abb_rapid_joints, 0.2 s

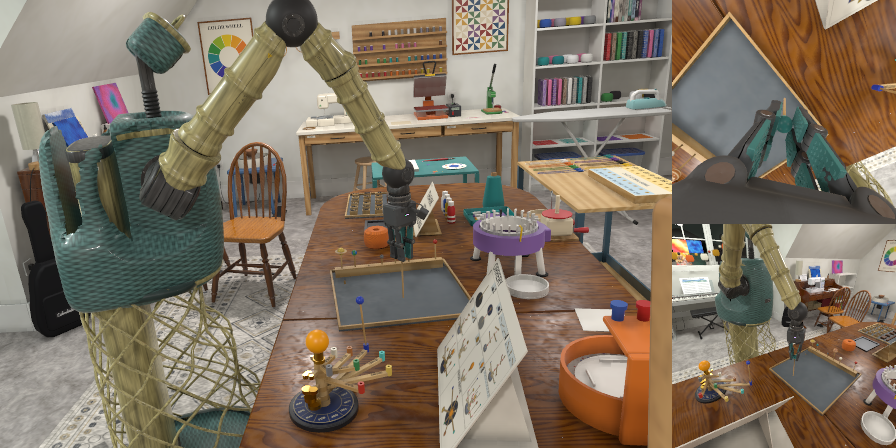R joints 143 16 1 115 -27 -30 84, 662 -305 979, 0 1 -100, -93 -37 -1, 18. Torso joints 678. Base. Camera 132 -1646 1560, 24 92 -32, 96 -27 -8
MoveAbsJ [143.4,15.8,1.2,115.4,-26.9,-29.7,83.6], vmax, fine, tool0;
g_MoveTo 17.7;
Set_torso [678.3];
Set_base [0.0,0.0,0.0];

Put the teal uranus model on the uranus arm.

MoveAbsJ [146.1,18.8,-2.8,118.1,-30.3,-29.2,81.9], vmax, fine, tool0;
g_MoveTo 0.0;
Set_torso [677.5];
Set_base [0.0,0.2,0.0];
